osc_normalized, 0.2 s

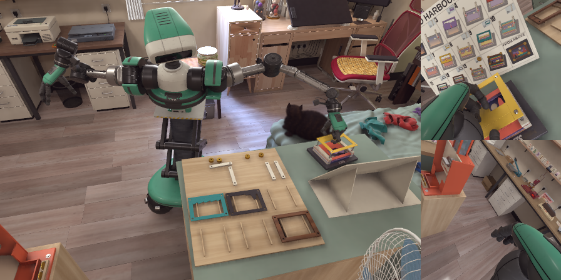R 327 -449 309, 0 0 -100, 76 -65 0, 96, tips 15 -12 123, 21 106 124, 4 106 125, -13 107 122, -28 104 102. L 240 776 85, 3 -11 -99, -90 -44 2, 23, tips 17 -21 107, 17 -72 108, 7 -45 63, -10 -42 56, -22 -42 51. Base. Camera 1248 294 925, -75 -7 -66, -9 100 0

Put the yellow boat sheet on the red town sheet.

[0.000, 0.000, 0.000, 0.000, 0.000, 0.000, -1.00, 0.000, 0.000, 0.000, 0.000, 0.000, 0.000, 0.000, 0.000, 0.000, 0.000, 0.000, 0.000, 0.000, 0.000, 0.000, -0.001, 0.001, -0.046, 0.000, 0.000, 0.000, 0.85, 0.000, 0.000, 0.000, 0.000, 0.000, 0.000, 0.000, 0.000, 0.000, 0.000, 0.000, 0.000, 0.000, 0.000, 0.000, 0.000, 0.000, 0.000]
